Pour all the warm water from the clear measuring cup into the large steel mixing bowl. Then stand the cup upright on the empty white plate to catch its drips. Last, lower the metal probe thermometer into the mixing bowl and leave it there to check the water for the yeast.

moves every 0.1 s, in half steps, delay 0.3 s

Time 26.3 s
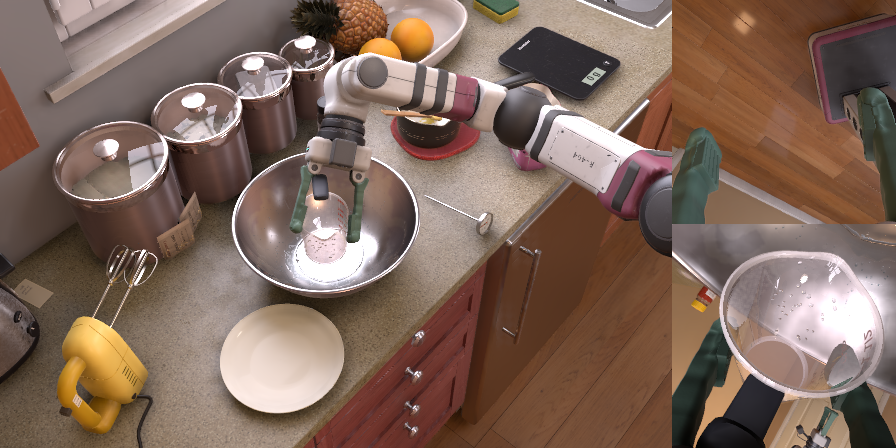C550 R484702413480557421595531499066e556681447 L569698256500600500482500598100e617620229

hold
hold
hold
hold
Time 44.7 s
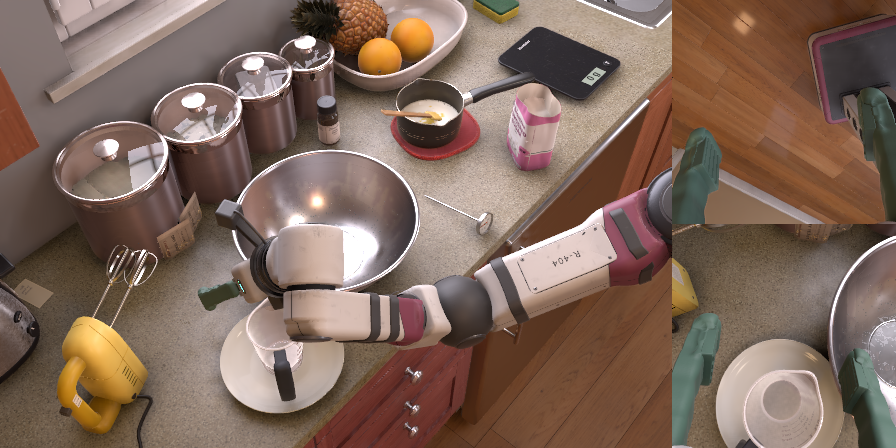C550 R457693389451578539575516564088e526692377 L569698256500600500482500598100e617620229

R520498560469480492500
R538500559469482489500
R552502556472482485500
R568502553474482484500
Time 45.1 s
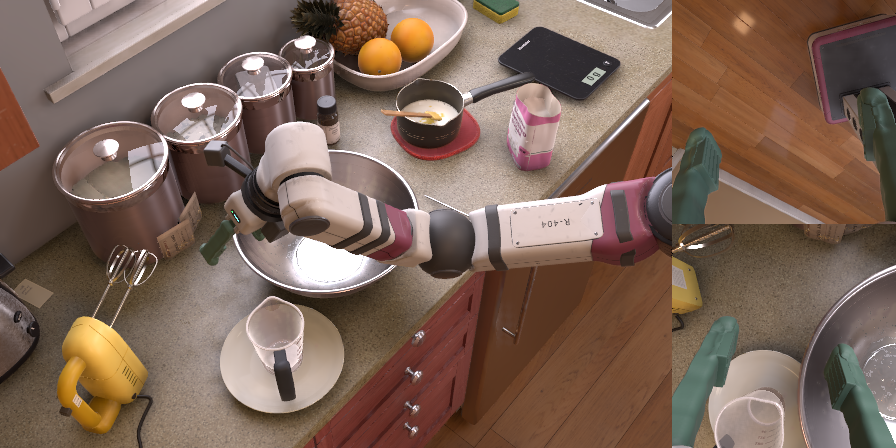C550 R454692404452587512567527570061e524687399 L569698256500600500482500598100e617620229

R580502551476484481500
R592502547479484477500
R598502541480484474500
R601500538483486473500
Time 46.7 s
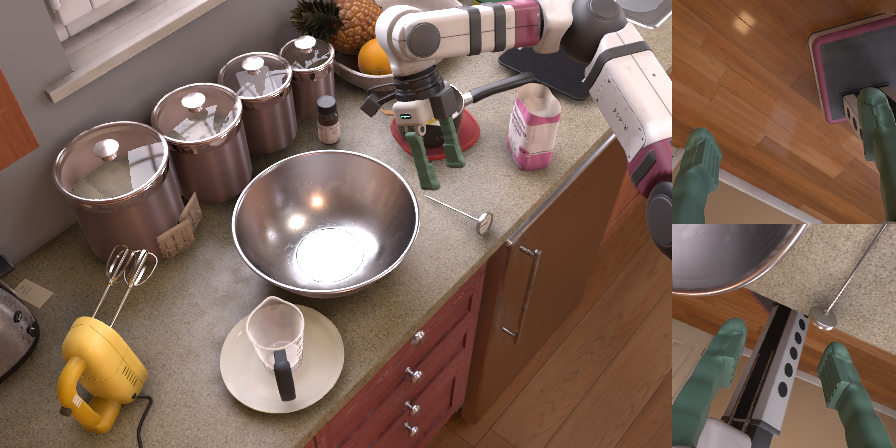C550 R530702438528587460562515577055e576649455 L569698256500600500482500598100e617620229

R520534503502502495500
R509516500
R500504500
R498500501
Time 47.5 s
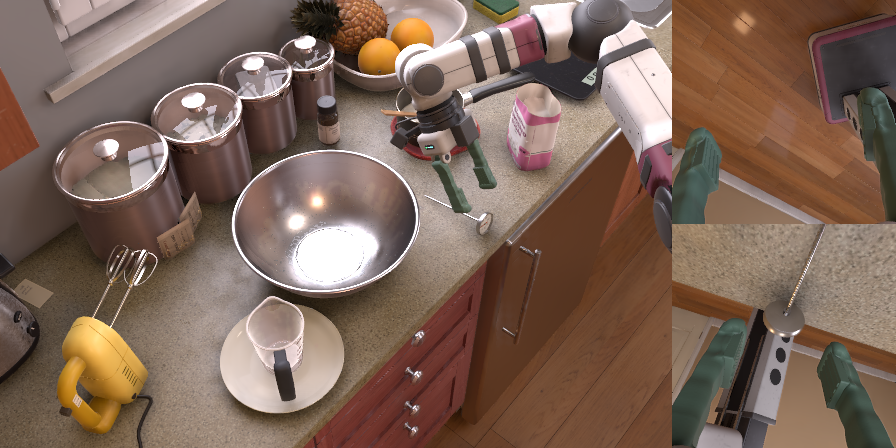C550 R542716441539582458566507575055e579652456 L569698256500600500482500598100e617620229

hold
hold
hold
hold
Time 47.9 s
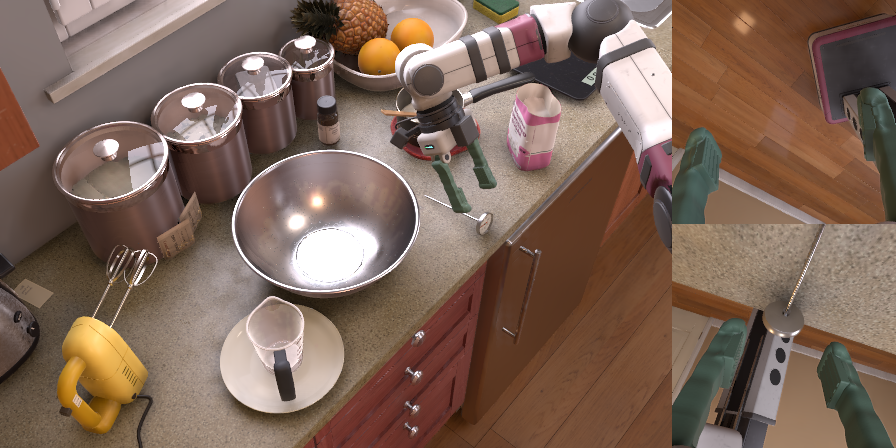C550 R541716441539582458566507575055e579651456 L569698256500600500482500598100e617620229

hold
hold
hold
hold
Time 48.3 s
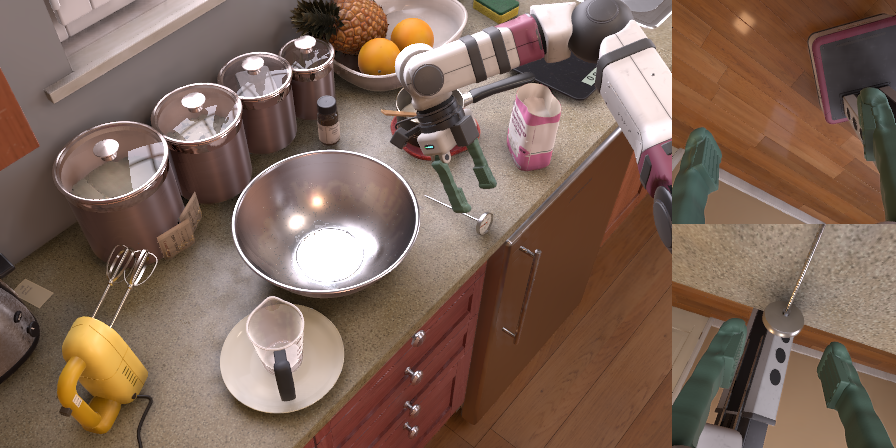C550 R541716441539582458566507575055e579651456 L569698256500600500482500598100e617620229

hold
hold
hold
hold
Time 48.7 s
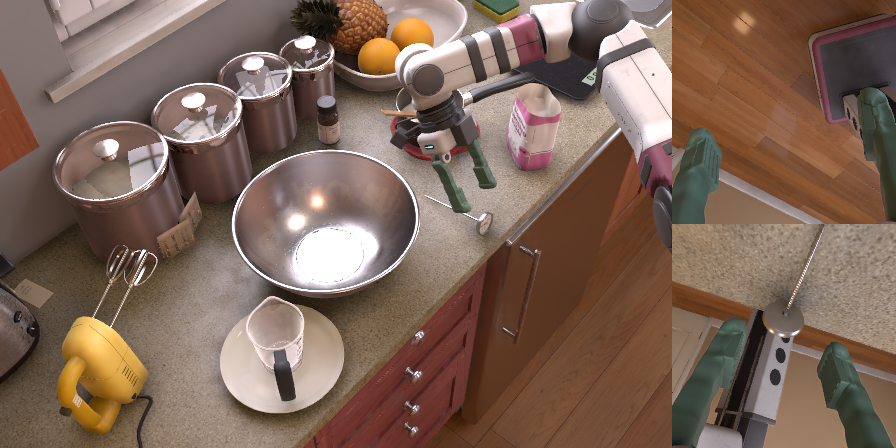C550 R541716441539582458566507575055e579651456 L569698256500600500482500598100e617620229

hold
hold
hold
hold
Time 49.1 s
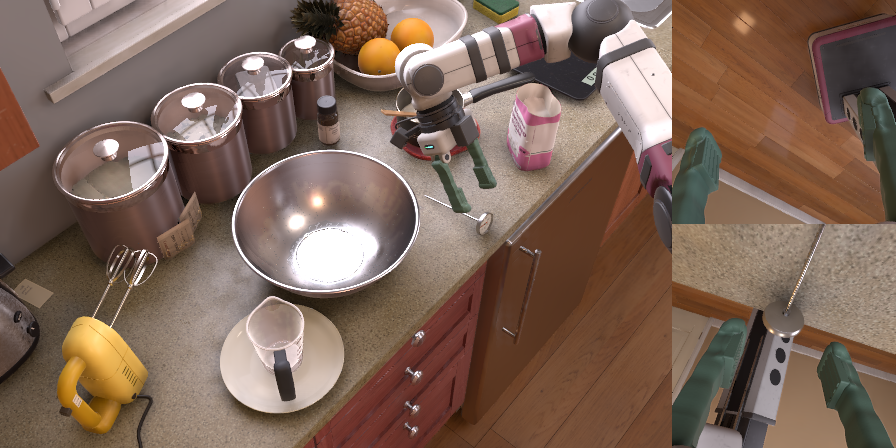C550 R541716441539582458566507575055e579651456 L569698256500600500482500598100e617620229

hold
hold
hold
hold
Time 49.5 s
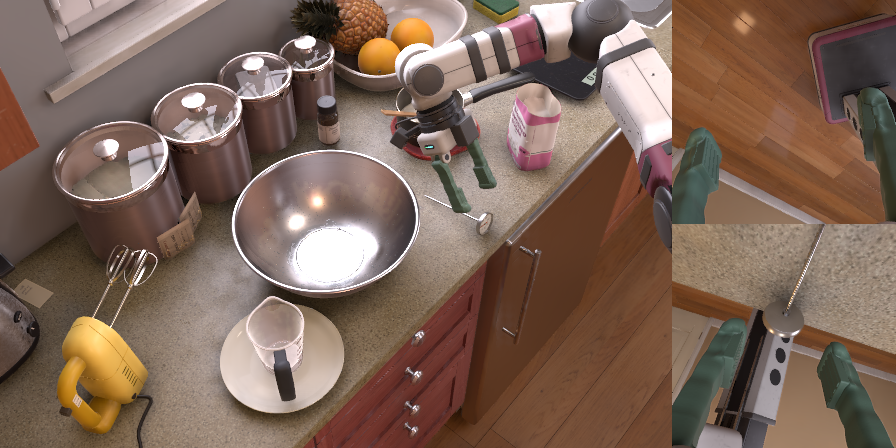C550 R541716441539582458566507575055e579651456 L569698256500600500482500598100e617620229

hold
hold
hold
hold
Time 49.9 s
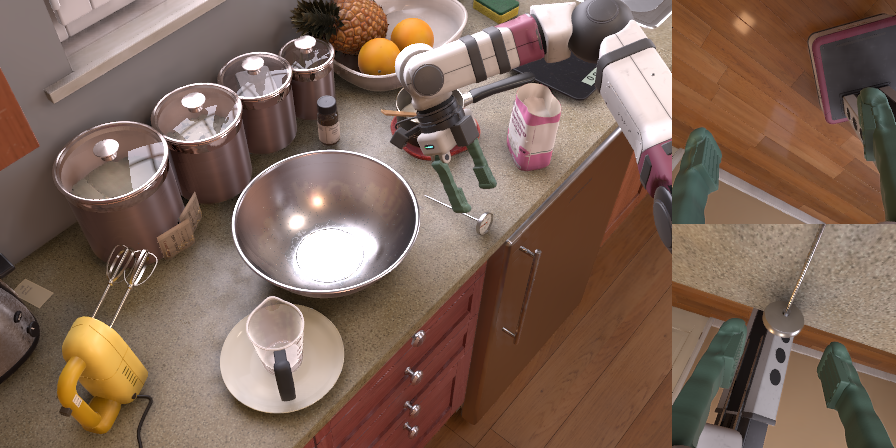C550 R541716441539582458566507575055e579651456 L569698256500600500482500598100e617620229

hold
R504508495
R509516491
R513522486499500498500
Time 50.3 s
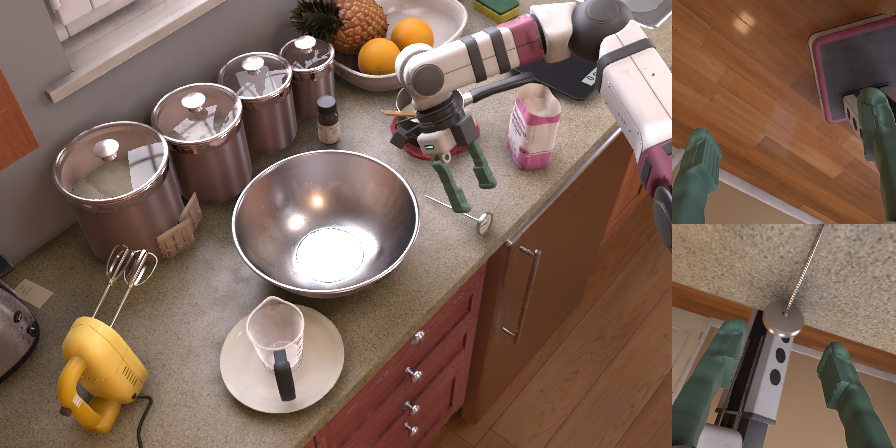C550 R541716441539582458566507575055e579651456 L569698256500600500482500598100e617620229

R514524484
R514528484
R512528485
R511526487
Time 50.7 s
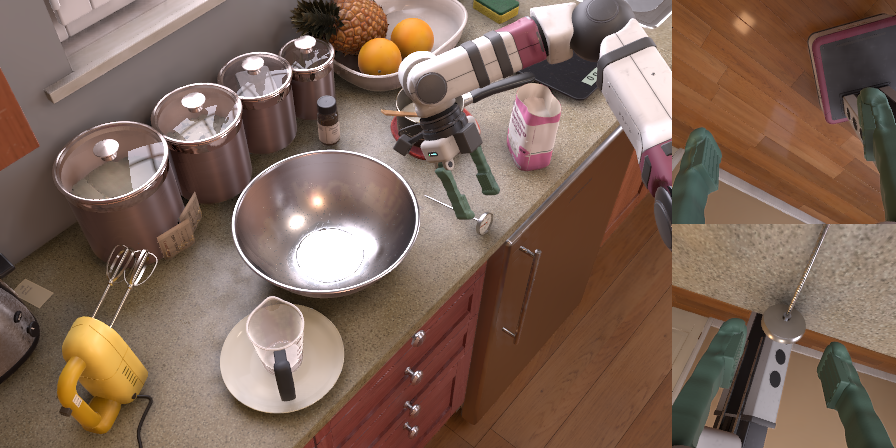C550 R543719439539582458566507575055e579651456 L569698256500600500482500598100e617620229

R511520490500500500470
R507516492
R505512493
hold
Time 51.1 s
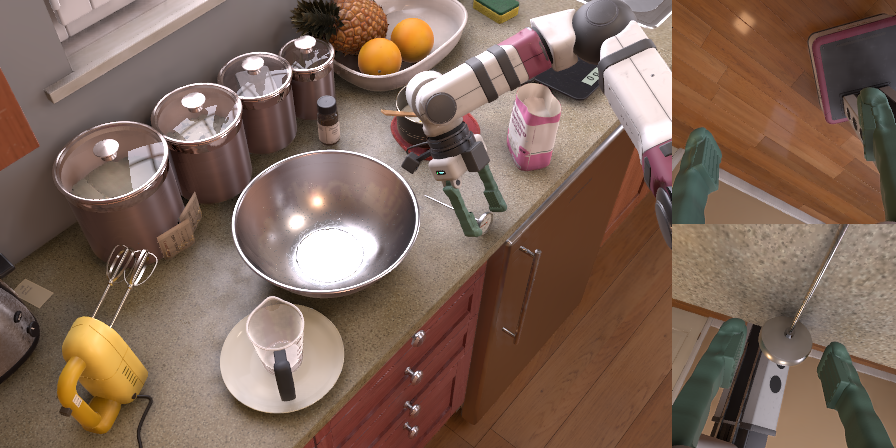C550 R546725436539582458566507575055e580653457 L569698256500600500482500598100e617620229

hold
hold
hold
hold
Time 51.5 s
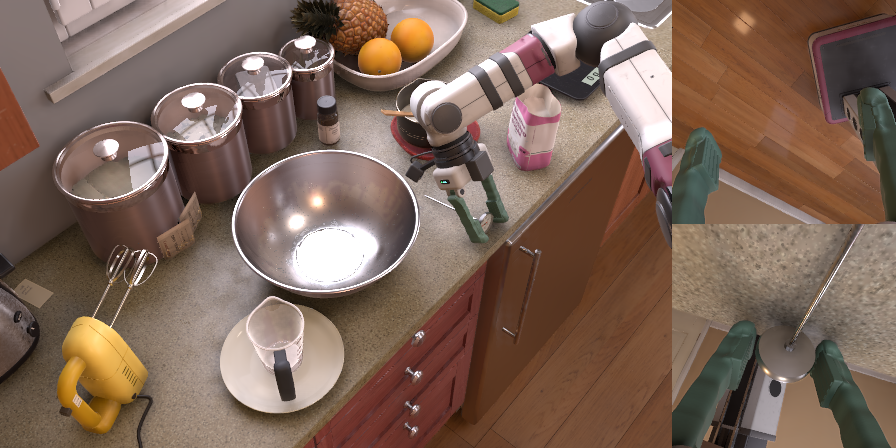C550 R547728434539582458566507575038e581654457 L569698256500600500482500598100e617620229

hold
hold
hold
hold
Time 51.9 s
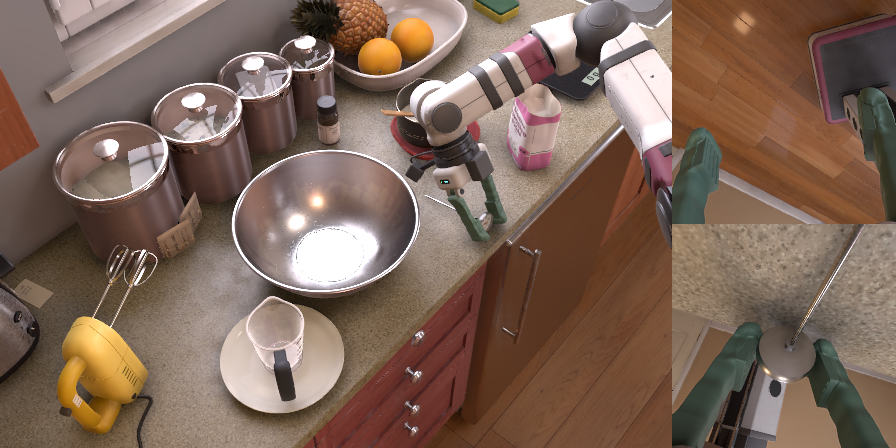C550 R547728434539582458566507575035e581654457 L569698256500600500482500598100e617620229

hold
hold
hold
R497490504
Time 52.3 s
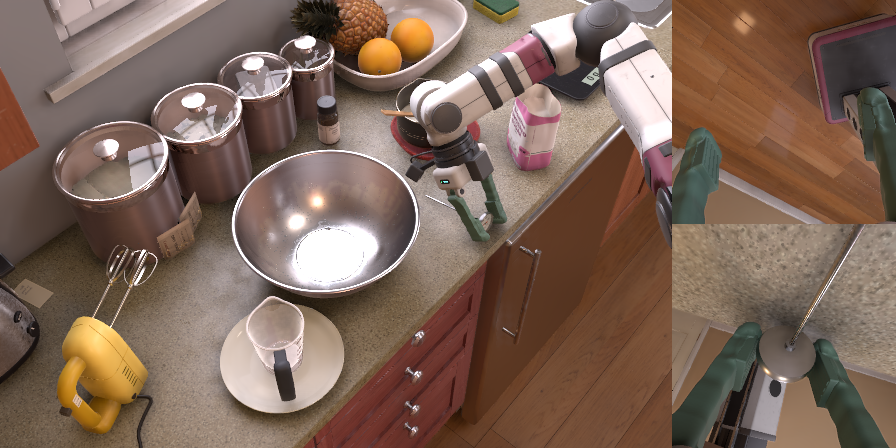C550 R547728434539582458566507575035e581654457 L569698256500600500482500598100e617620229

R494480505
R492470506
R490460507500502500500
R484448508500504500500
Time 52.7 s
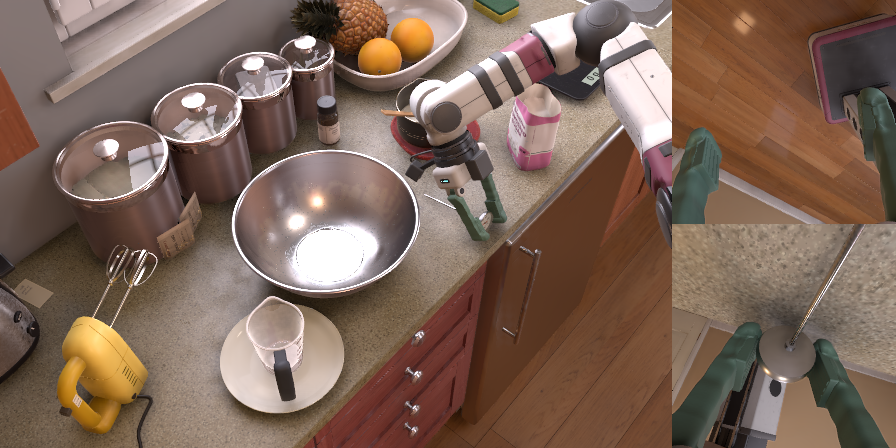C550 R547727435539582458566507575035e580653457 L569698256500600500482500598100e617620229

R475440504500508500500
R468438494500514500500
R460438487499518503500
R448440478499524503500
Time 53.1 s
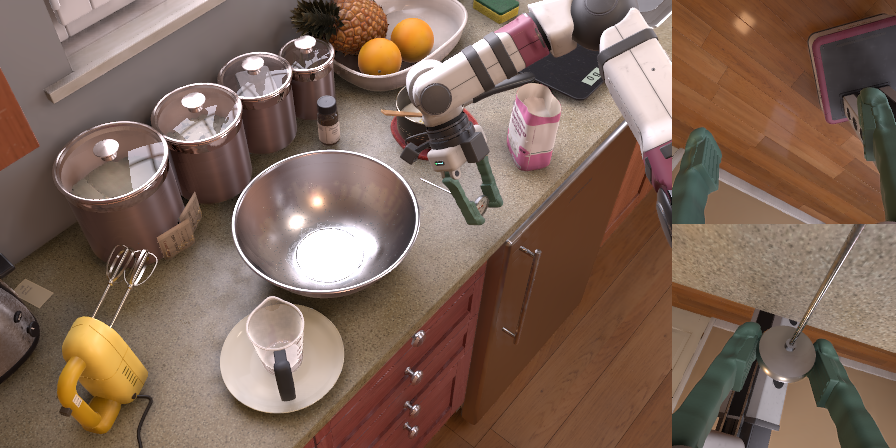C550 R544718436538582457567507574035e577643453 L569698256500600500482500598100e617620229

R441446470498530501500
R435458466496532502500
R432468465497534504500
R435478466499530503500
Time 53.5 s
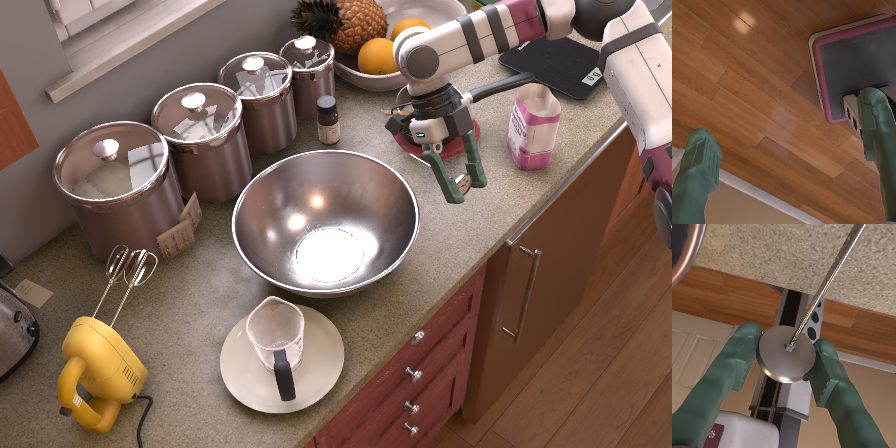C550 R535704434531583453577507564035e577641452 L569698256500600500482500598100e617620229

R443484469498526501500
R456492476496520502500
R469498484499514503500
R485500492
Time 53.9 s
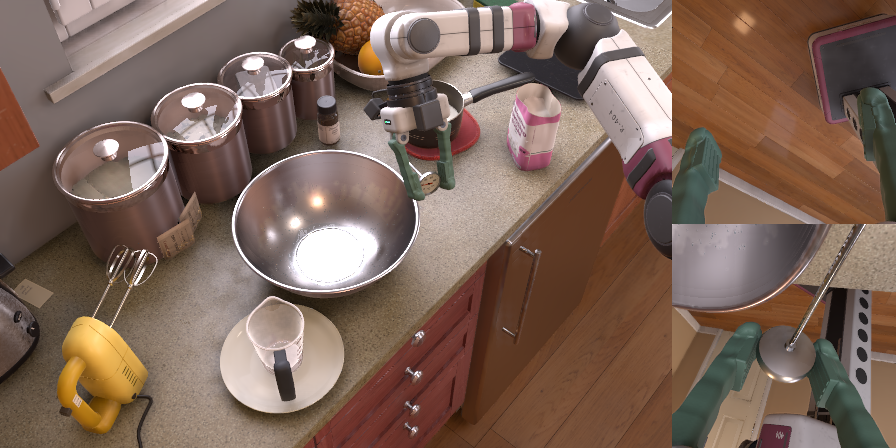C550 R521697426518583446589509544035e573655455 L569698256500600500482500598100e617620229

R495498496498502501500
hold
hold
hold
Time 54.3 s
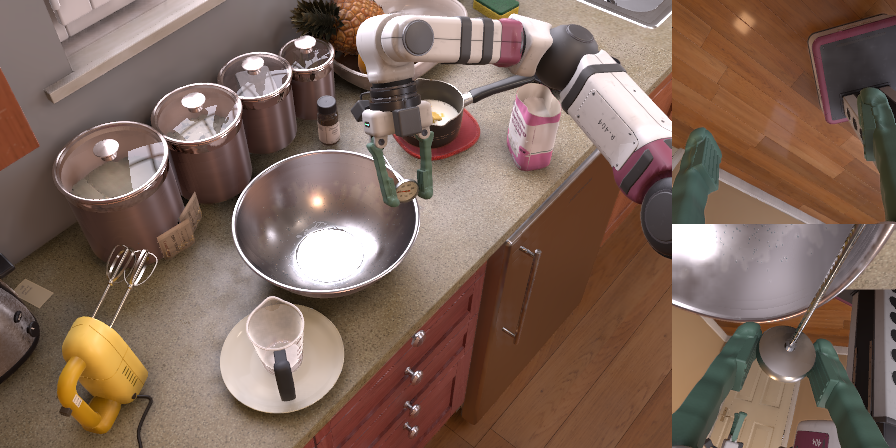C550 R514695422511582444593510534035e569661455 L569698256500600500482500598100e617620229

hold
hold
R500500500
hold
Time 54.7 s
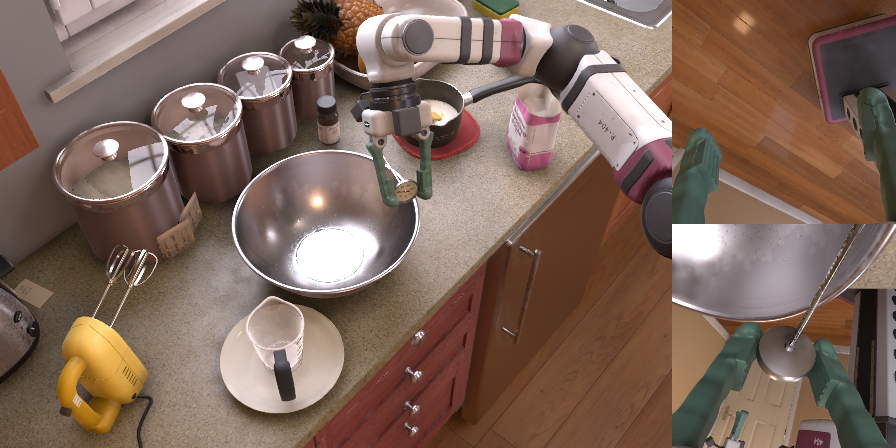C550 R514695422511582443594511534035e569661455 L569698256500600500482500598100e617620229

hold
hold
hold
hold
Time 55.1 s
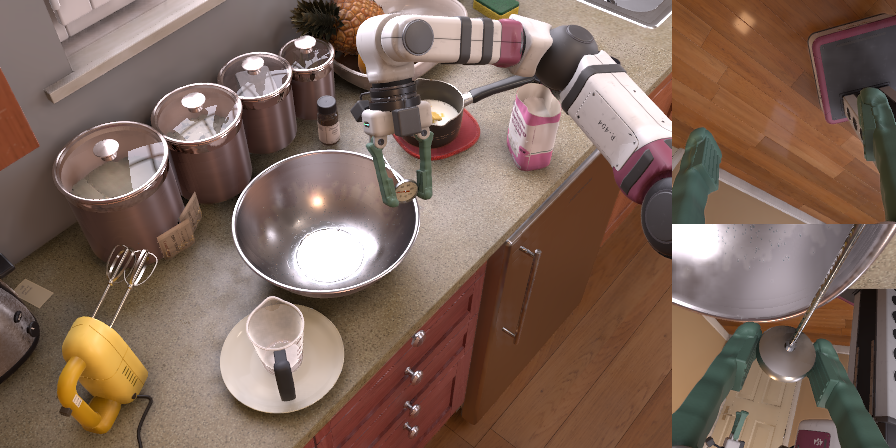C550 R514695422511582443594511534035e569661455 L569698256500600500482500598100e617620229

hold
hold
hold
hold
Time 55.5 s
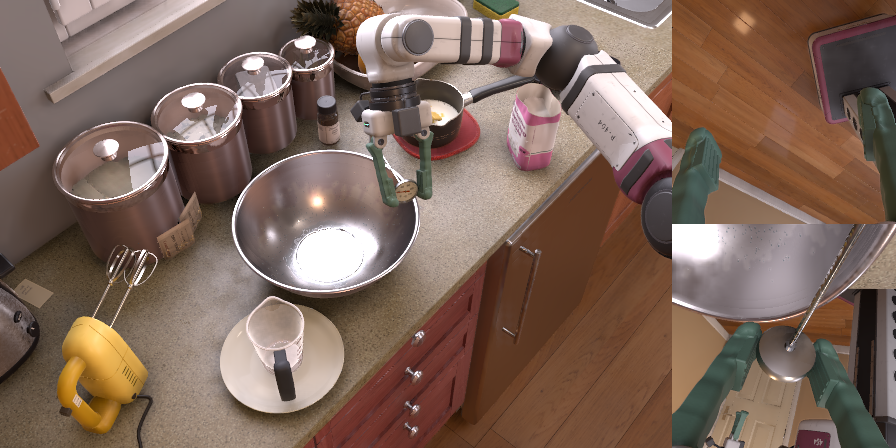C550 R514695422511582443594511534035e569661455 L569698256500600500482500598100e617620229

hold
hold
hold
hold
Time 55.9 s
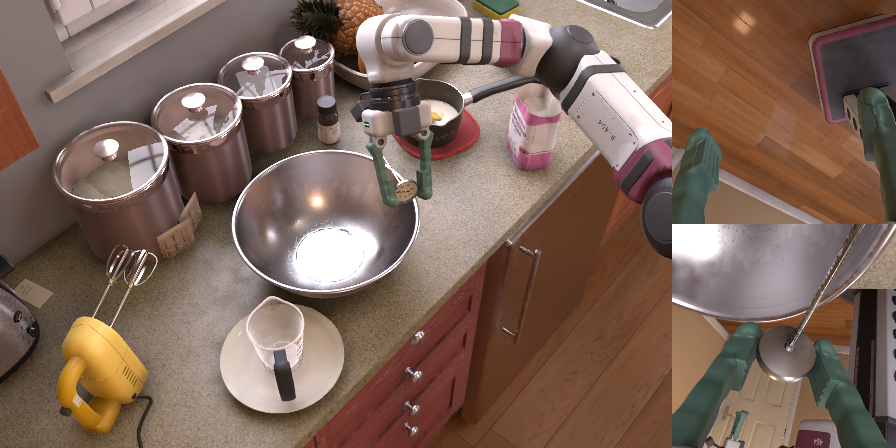C550 R514695422511582443594511534035e569662455 L569698256500600500482500598100e617620229

hold
hold
hold
hold
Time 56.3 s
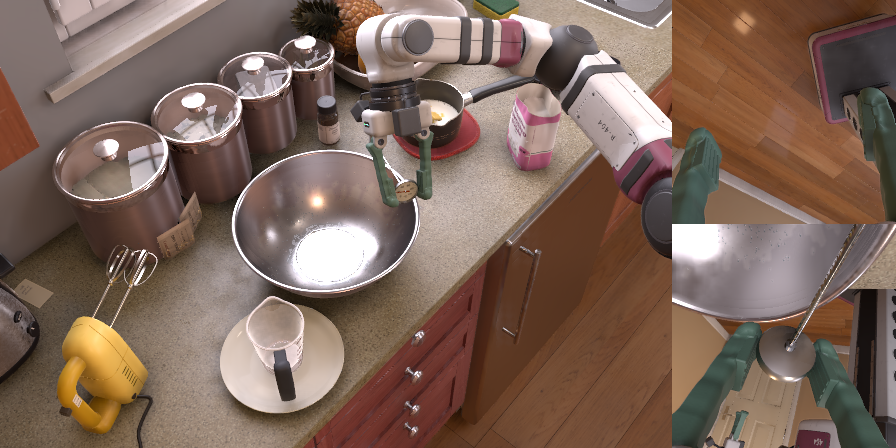C550 R514695422511582443594511534035e569662455 L569698256500600500482500598100e617620229

hold
hold
hold
hold
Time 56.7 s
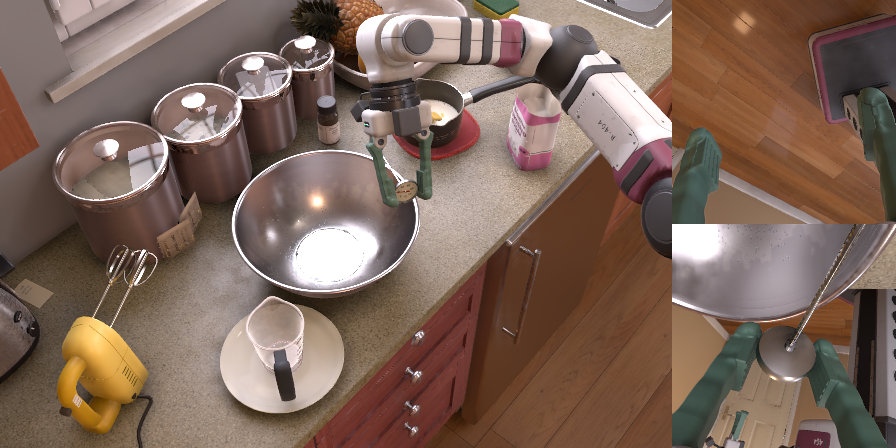C550 R514695422511582443594511534035e569662455 L569698256500600500482500598100e617620229

hold
hold
hold
R488504495500506500500
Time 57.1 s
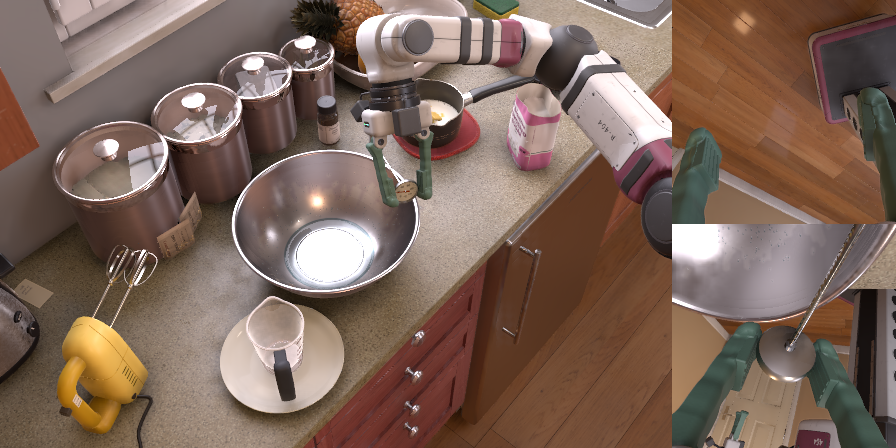C550 R514695422511582443594511534035e569662455 L569698256500600500482500598100e617620229

R474510489500512500500
R459516483499516498500
R450522478498520496500
R442530476495526496500
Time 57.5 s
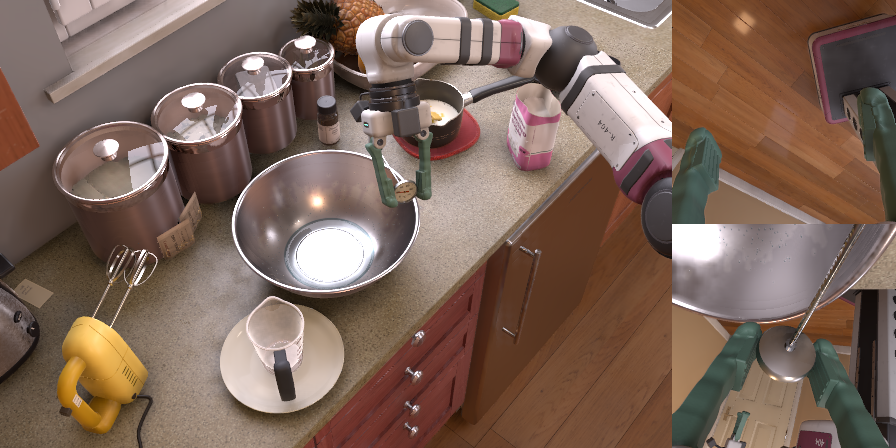C550 R513696422510582443594511532035e568662455 L569698256500600500482500598100e617620229

R434536473495532496500
R432540472495534496500
R432544474495532494500
R439546478497530495500
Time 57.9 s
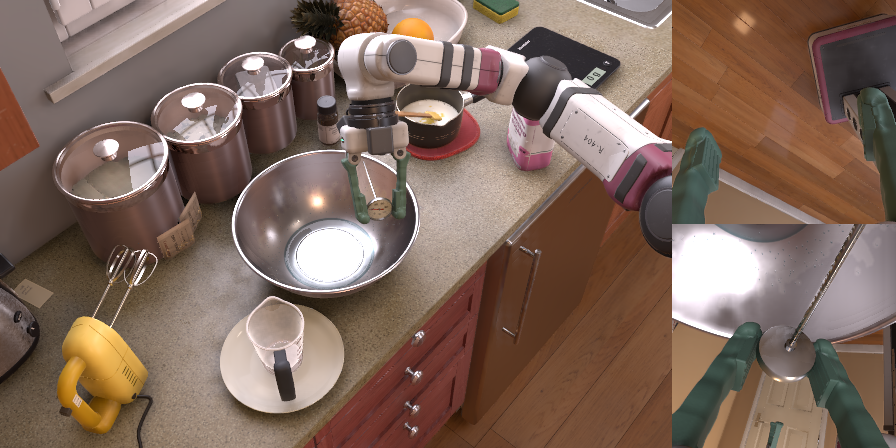C550 R502701417504580440598508517035e560673451 L569698256500600500482500598100e617620229

R447546480497526495500
R459544485498522496500
R470542491499516498500
R482538496500510500500
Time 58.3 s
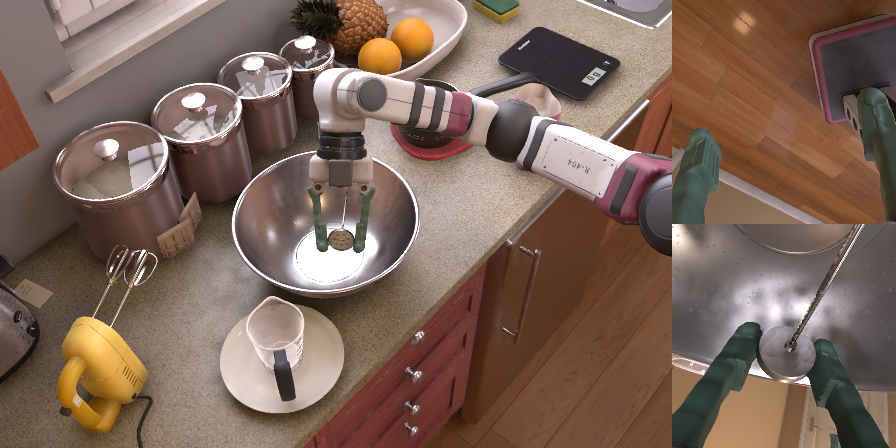C550 R488710412494578438600503493035e551685443 L569698256500600500482500598100e617620229

R492532497500506500500
R497526499
R500520500
R500512500
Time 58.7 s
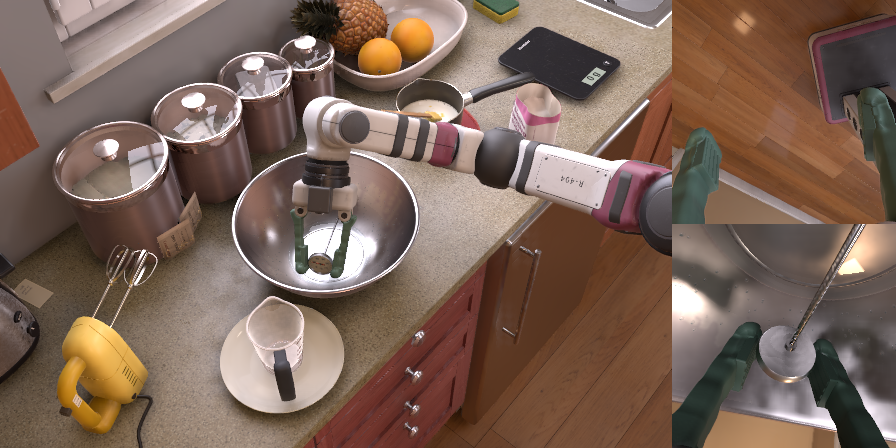C550 R481720409488577438598500481035e548692437 L569698256500600500482500598100e617620229

R500506500500500500514
hold
hold
R500500500
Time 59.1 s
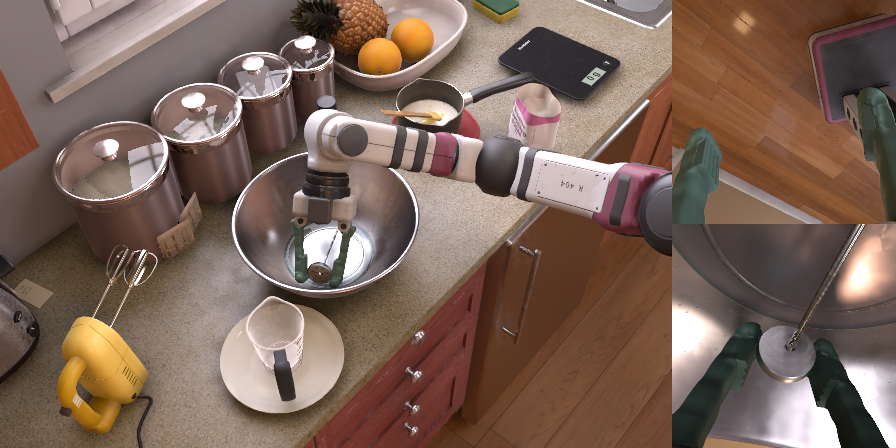C550 R480724409487577438598500480035e548694436 L569698256500600500482500598100e617620229

hold
hold
hold
hold
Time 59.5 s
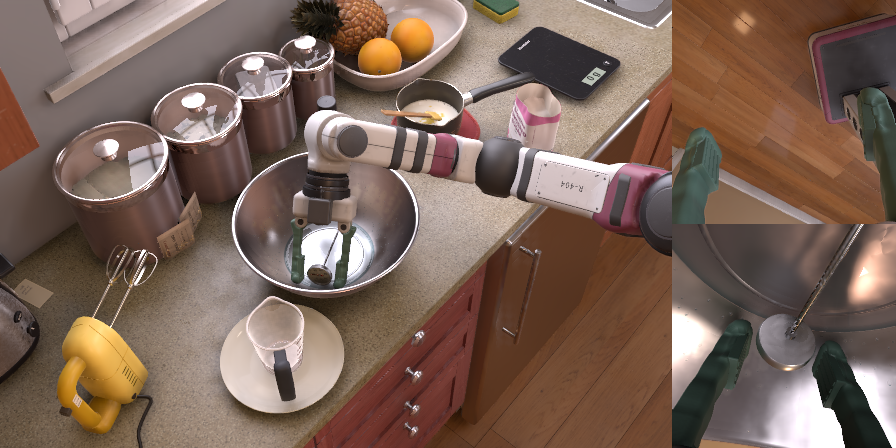C550 R480725409487577438598500480049e548694436 L569698256500600500482500598100e617620229

R502492504501500502500
R502482508505500504500
R502474512506500508500
R504464512507500510500
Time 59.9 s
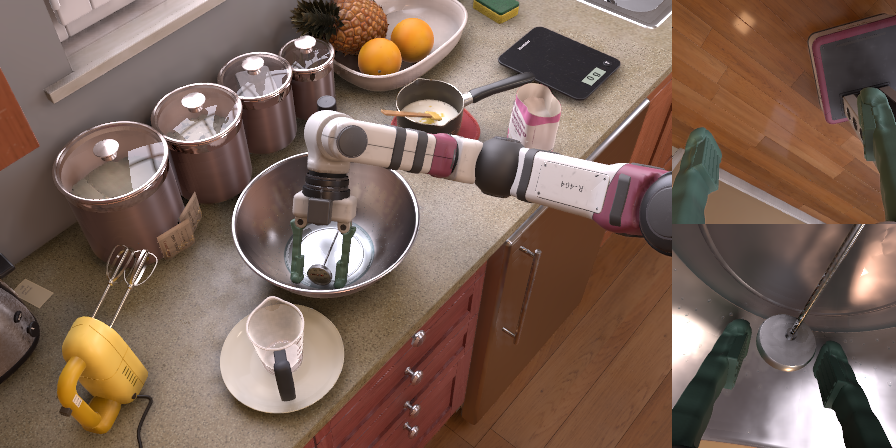C550 R480725409487577438598500480049e548694436 L569698256500600500482500598100e617620229

R505452513512498514500
R506444512515498519536
R508436507516500523500
R512430501520500526500
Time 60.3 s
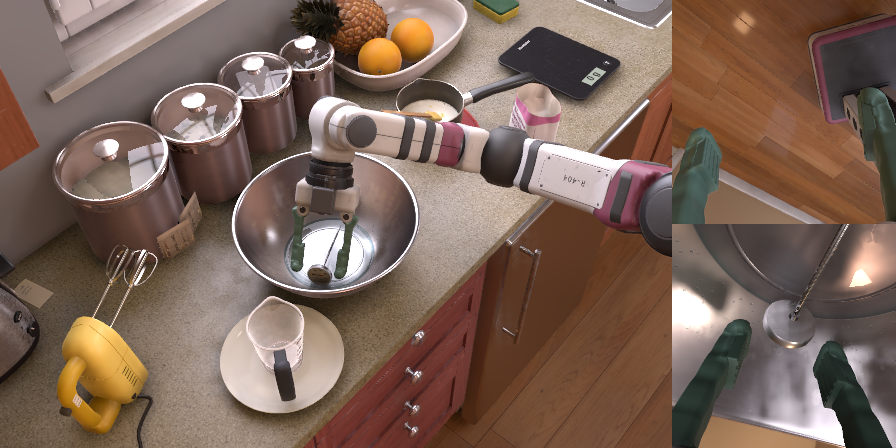C550 R481719411483579441598506480049e550691440 L569698256500600500482500598100e617620229

R519428493521500527500
R522430486521500527500
R525436483518498527500
R525446483516498521500
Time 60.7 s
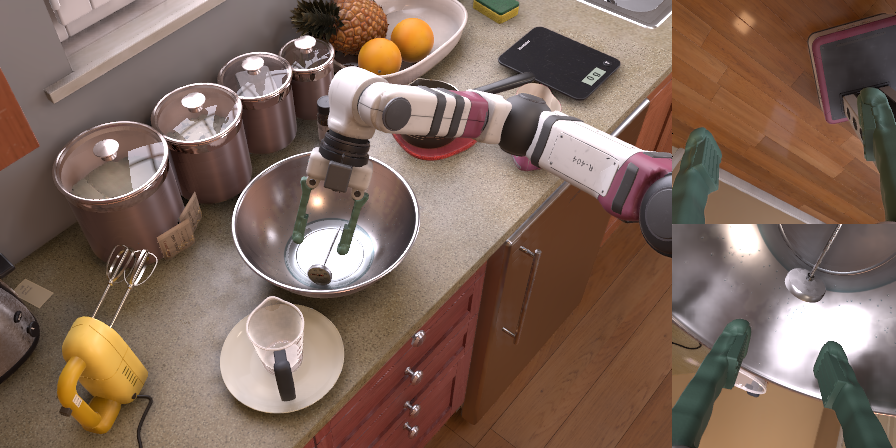C550 R482705413469583453595526483052e557682448 L569698256500600500482500598100e617620229

R519460485511500517500
R513470486506500512500
R507484492503500505500
hold
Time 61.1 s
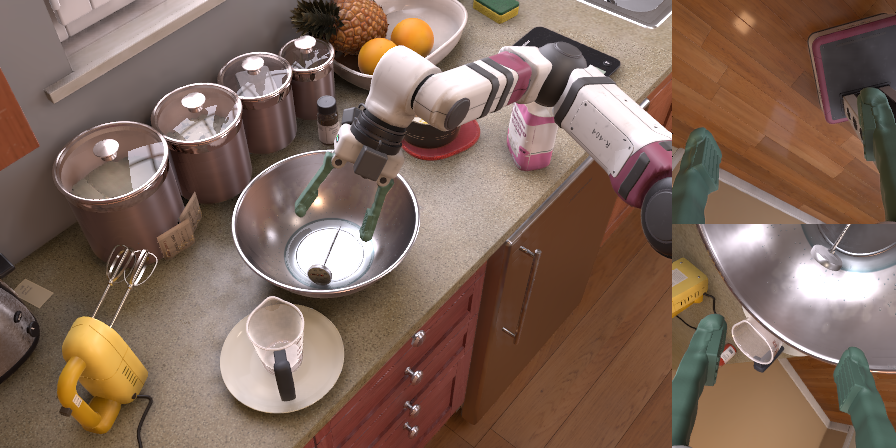C550 R488691409453581465588546488084e567666454 L569698256500600500482500598100e617620229

hold
hold
hold
hold
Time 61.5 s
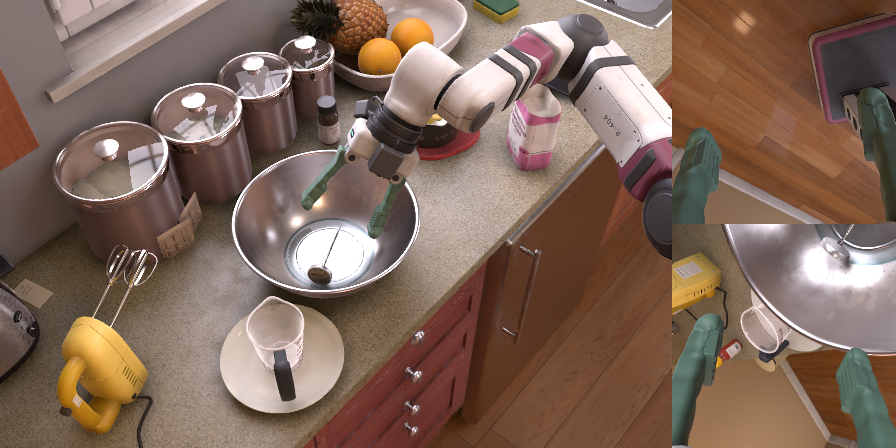C550 R490687408448579469585552490085e571657455 L569698256500600500482500598100e617620229

hold
hold
hold
hold
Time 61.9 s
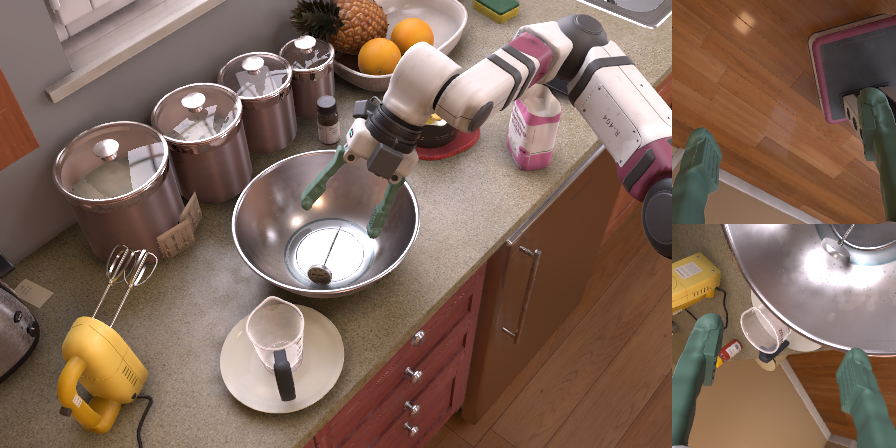C550 R490687408448579468585551490085e571658455 L569698256500600500482500598100e617620229

hold
hold
hold
hold
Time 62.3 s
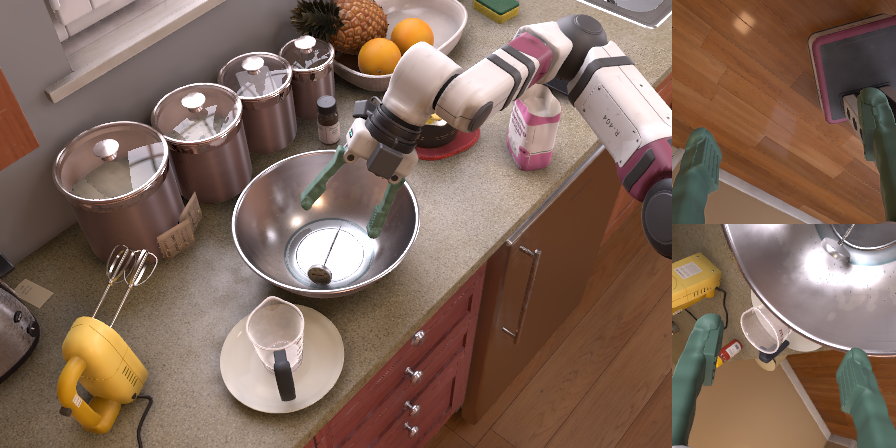C550 R490687408448579468585551490085e571658455 L569698256500600500482500598100e617620229

hold
hold
hold
hold
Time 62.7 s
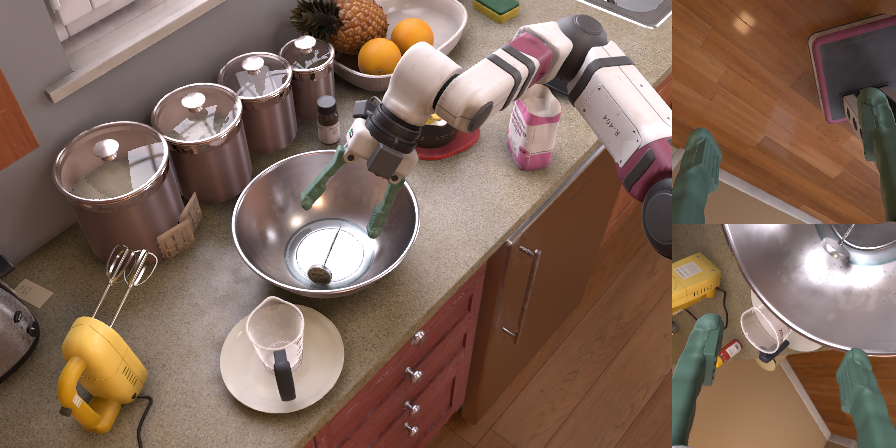C550 R490687408448579468585551490085e571658455 L569698256500600500482500598100e617620229

hold
hold
hold
hold
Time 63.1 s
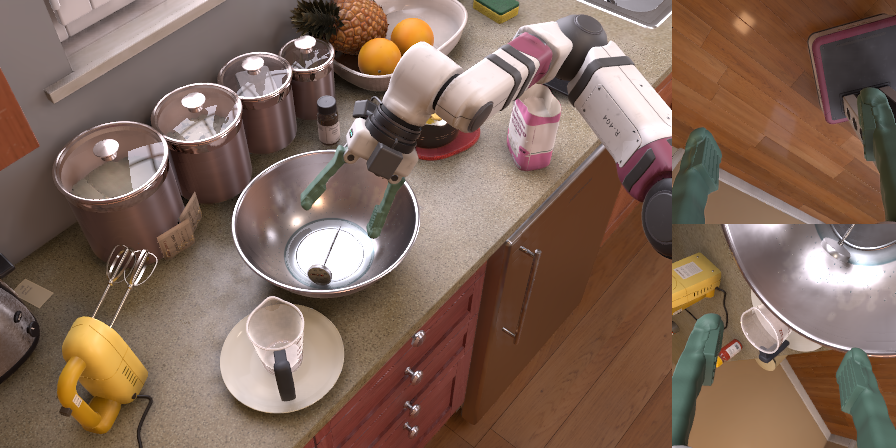C550 R490687408448579468585551490085e571658455 L569698256500600500482500598100e617620229

done
